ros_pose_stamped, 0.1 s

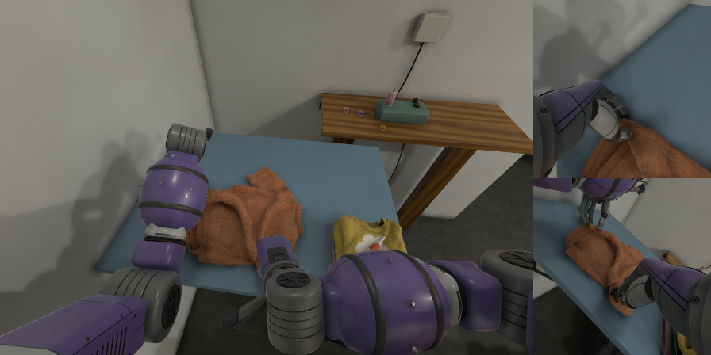R 341 33 42, 8 2 -100, 96 27 8, 0, tips 13 53 120, 23 50 126, 3 47 125, -13 47 122. L 519 276 21, -2 -24 -97, -9 -97 24, 26, tips 15 -26 124, 21 -67 125, 4 -65 125, -13 -66 122. Base. Head 8 48. Camera 152 11 544, 66 9 -74, 14 -99 0
right_pose: {position: {x: 0.3407, y: 0.0335, z: 0.0421}, orientation: {x: 0.605, y: 0.795, z: 0.032, w: 0.027}}
right_gripper: {position: 0.0000}
right_thumb: {thumb_x: 0.0132, thumb_y: 0.0527, thumb_z: 0.1203}
right_index: {index_x: 0.0227, index_y: 0.0502, index_z: 0.1257}
right_middle: {middle_x: 0.0031, middle_y: 0.0472, middle_z: 0.1255}
right_ring: {ring_x: -0.0127, ring_y: 0.0473, ring_z: 0.1217}
left_pose: {position: {x: 0.5191, y: 0.2764, z: 0.0206}, orientation: {x: 0.991, y: -0.044, z: -0.007, w: 0.123}}
left_gripper: {position: 0.0257}
left_thumb: {thumb_x: 0.0152, thumb_y: -0.0257, thumb_z: 0.1243}
left_index: {index_x: 0.0206, index_y: -0.0674, index_z: 0.1251}
left_middle: {middle_x: 0.0037, middle_y: -0.0654, middle_z: 0.1252}
left_ring: {ring_x: -0.0126, ring_y: -0.0658, ring_z: 0.1216}
base: {forward: 0.0000, left: 0.0000, turn_left: 0.000}
head: {pan: 0.139, tilt: 0.836}

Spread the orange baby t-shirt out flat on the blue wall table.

right_pose: {position: {x: 0.3408, y: 0.0334, z: 0.0420}, orientation: {x: 0.605, y: 0.795, z: 0.032, w: 0.027}}
right_gripper: {position: 0.0004}
right_thumb: {thumb_x: 0.0207, thumb_y: 0.0825, thumb_z: 0.0988}
right_index: {index_x: 0.0177, index_y: 0.0222, index_z: 0.1098}
right_middle: {middle_x: 0.0059, middle_y: 0.0339, middle_z: 0.1179}
right_ring: {ring_x: -0.0127, ring_y: 0.0475, ring_z: 0.1217}
left_pose: {position: {x: 0.5194, y: 0.2746, z: 0.0206}, orientation: {x: 0.992, y: -0.045, z: -0.003, w: 0.118}}
left_gripper: {position: 0.0181}
left_thumb: {thumb_x: 0.0152, thumb_y: -0.0289, thumb_z: 0.1243}
left_index: {index_x: 0.0206, index_y: -0.0633, index_z: 0.1251}
left_middle: {middle_x: 0.0037, middle_y: -0.0604, middle_z: 0.1252}
left_ring: {ring_x: -0.0126, ring_y: -0.0608, ring_z: 0.1216}
base: {forward: 0.0001, left: 0.0000, turn_left: 0.000}
